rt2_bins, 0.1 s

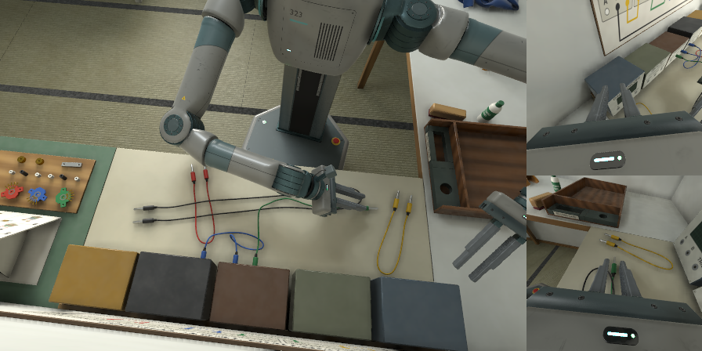R 485 260 50, -21 82 -53, 97 25 0, 25. L 642 470 224, 74 -35 -57, -43 -90 0, 28. Camera 865 76 925, -39 -11 -91, -30 95 1

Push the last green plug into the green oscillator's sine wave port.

0 128 129 122 128 128 128 206 128 128 128 128 128 128 200
